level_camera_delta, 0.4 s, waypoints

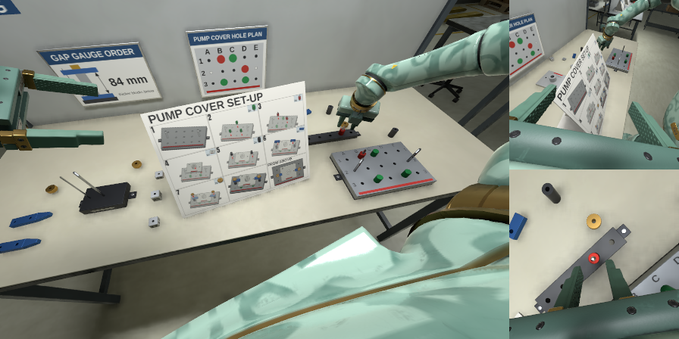R 332 463 545, 10 94 33, 95 1 -32, 35. L -261 192 257, 78 44 44, 45 9 -89, 110. Base. Camera 1391, 0 80 60, 100 0 0

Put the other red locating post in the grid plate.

R505539515500500500500 L500500500 B500500500
